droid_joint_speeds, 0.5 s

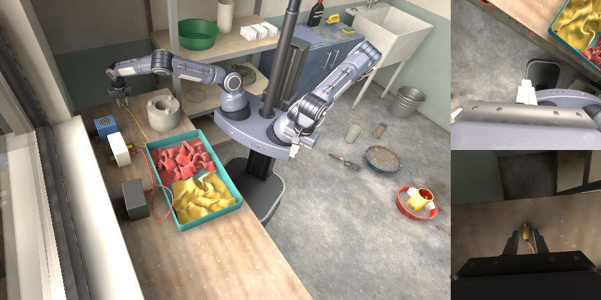R joints 30 57 -61 61 41 61 38, 354 -687 19, -4 -6 -100, -90 43 1, 30. L joints -12 -5 -7 108 -21 80 9, 336 272 287, 0 0 -100, 0 -100 0, 0. Torso joints 521. Base. Camera 1069 400 1042, -58 -33 -75, -57 82 8

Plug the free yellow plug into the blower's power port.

[0.00, 0.00, 0.00, -0.01, 0.00, 0.00, 0.01, 1.00, 0.00, 0.00, 0.00, 0.00, 0.00, 0.00, 0.00, 1.00, 0.000, 0.000, 0.000, 0.000]
